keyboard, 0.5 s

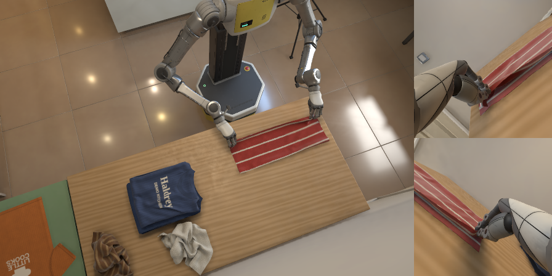R 151 1623 535, 25 85 -46, 44 -52 -73, 0, tips 18 45 135, 27 53 135, 7 52 136, -11 51 132. L 617 1626 701, 9 85 -52, -11 52 85, 0, tips 18 -47 133, 27 -52 135, 7 -55 136, -11 -52 132. Base. Camera 2459, 0 94 33, 100 0 0

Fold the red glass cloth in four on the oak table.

R> a1 f2 w6 k5 e2 j1 z18 thumb -5 -38 9 index 4 29 6 middle 0 24 4 ring 0 18 1 L> a2 f1 w5 k3 q2 l4 z21 thumb -4 33 8 index 4 -29 6 middle 0 -22 3 ring 0 -17 0
